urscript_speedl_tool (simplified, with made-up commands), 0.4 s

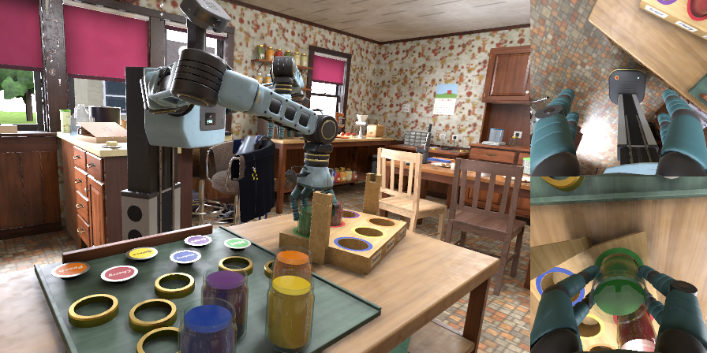R 128 260 830, -1 100 0, -62 0 79, 50, tips 19 -32 130, 19 34 131, -19 35 131, -19 -34 131. L 56 82 1197, 0 100 0, -27 0 -96, 112, tips 19 66 131, 19 -66 131, -19 -66 131, -19 66 131. Base. Camera 340, 1 19 98, 100 -5 0

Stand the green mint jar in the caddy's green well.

right: speedl(in_tool([0.001, 0.000, 0.008, 0.00, 0.00, 0.00]), a=5)
right: rq_move(175)
right: set_thumb([0.000, -0.027, 0.008])
right: set_index([0.000, 0.039, 0.017])
right: set_middle([0.000, 0.037, 0.016])
right: set_ring([0.000, -0.040, 0.017])
left: speedl(in_tool([-0.001, 0.000, 0.000, 0.00, 0.00, 0.00]), a=5)
left: rq_move(0)
left: set_thumb([0.000, 0.000, 0.000])
left: set_index([0.000, 0.000, 0.000])
left: set_middle([0.000, 0.000, 0.000])
left: set_ring([0.000, 0.000, 0.000])
set_base([0.000, 0.000, 0.000])
